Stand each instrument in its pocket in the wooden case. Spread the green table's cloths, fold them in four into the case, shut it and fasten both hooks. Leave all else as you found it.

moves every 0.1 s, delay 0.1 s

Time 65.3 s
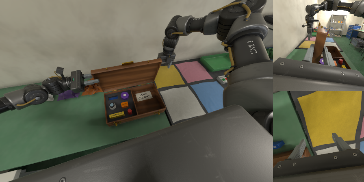C556 R549621390500600500598500520084e584527346 L445589336597500525525521405028e349564262

L505504480513500503500
L505505481513500504500
L505506482513500504500
L504506484511501503500
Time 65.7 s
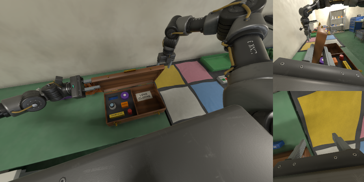C556 R549621390500600500598500520084e584527346 L447591328597500526523540411028e347564258

L504506486510500502500
L503504490508500502500
L502504493505500502500
L501502496
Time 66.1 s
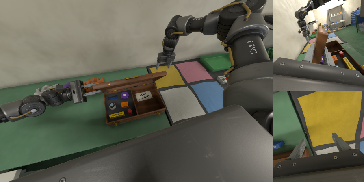C556 R549621390500600500598500520084e584527346 L448593323597500526522552417028e346565256

hold
hold
hold
R493501498
R485502495
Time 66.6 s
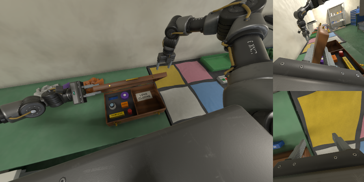C556 R549621390500600500598500520084e584527346 L448593322597500525521553418028e346565255

R476502492
R469503490
R461504488
R455505486
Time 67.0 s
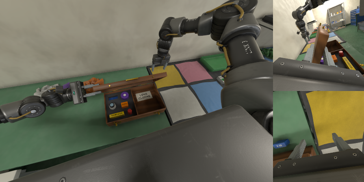C556 R538622387500600500598500520084e579528347 L449593322597500525521553418028e346565255

R452505485
R452505485
R452504485e464503504
R452505485499500501500e464502502
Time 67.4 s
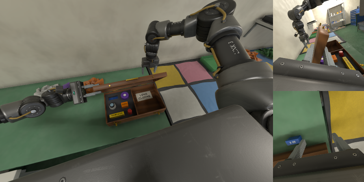C556 R518624381500600500598499520084e566530350 L449593322597500525521553418028e346565255

R453506484
R455509483
R458515483
R463522483
